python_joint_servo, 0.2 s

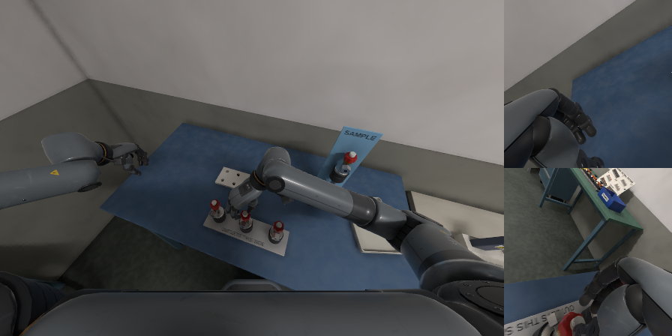R joints 31 39 -52 127 72 -75 -35, 357 29 162, -1 0 -100, -34 94 0, 22, tips 17 27 124, 25 66 124, 6 67 125, -13 40 66. L joints 84 111 -117 127 46 -27 60, 499 401 223, 0 0 -100, -100 1 0, 27, tips 17 -25 124, 25 -68 124, 6 -69 124, -13 -40 67. Torso joints 799. Base. Head 0 52. Camera 125 0 696, 62 0 -79, 0 -100 0
right.servo_j([0.548, 0.676, -0.903, 2.208, 1.263, -1.312, -0.612])
right.gripper.move(0.022)
right.move_thumb(0.017, 0.027, 0.124)
right.move_index(0.025, 0.066, 0.124)
right.move_middle(0.006, 0.067, 0.125)
right.move_ring(-0.013, 0.040, 0.066)
left.servo_j([1.473, 1.942, -2.035, 2.223, 0.808, -0.477, 1.046])
left.gripper.move(0.027)
left.move_thumb(0.017, -0.025, 0.124)
left.move_index(0.025, -0.068, 0.124)
left.move_middle(0.006, -0.069, 0.124)
left.move_ring(-0.013, -0.040, 0.067)
torso.move(0.799)
base.move(0.000, 0.000, 0.000)
head.move(0.000, 0.907)

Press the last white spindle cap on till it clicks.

right.servo_j([0.534, 0.688, -0.905, 2.195, 1.264, -1.301, -0.640])
right.gripper.move(0.023)
left.servo_j([1.472, 1.940, -2.036, 2.220, 0.808, -0.474, 1.046])
left.move_index(0.026, -0.069, 0.124)
left.move_middle(0.006, -0.068, 0.124)
